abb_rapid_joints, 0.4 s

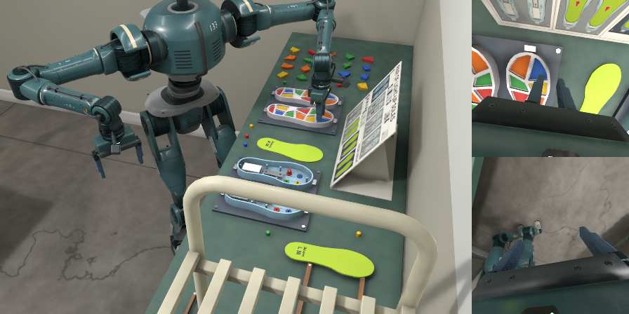R joints 88 93 -90 128 89 -89 36, 307 -383 972, -1 0 -100, -2 -100 0, 110. L joints 95 79 -110 122 78 -75 78, 368 354 911, 7 4 -100, 56 -83 1, 26. Torso joints 415. Base. Camera 1347 -596 1850, -65 39 -65, 53 85 -2
T_ROB_R: MoveAbsJ [87.6,93.1,-89.8,128.3,89.3,-88.7,36.1], vmax, fine, tool0;
T_ROB_R: g_MoveTo 110.0;
T_ROB_L: MoveAbsJ [94.8,79.2,-109.8,121.6,78.3,-75.5,78.1], vmax, fine, tool0;
T_ROB_L: g_MoveTo 25.9;
Set_torso [415.3];
Set_base [0.0,0.0,0.0];

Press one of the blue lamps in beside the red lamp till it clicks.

T_ROB_L: MoveAbsJ [93.1,96.0,-107.8,119.1,77.2,-73.7,57.1], vmax, fine, tool0;
Set_base [0.1,-0.1,0.0];
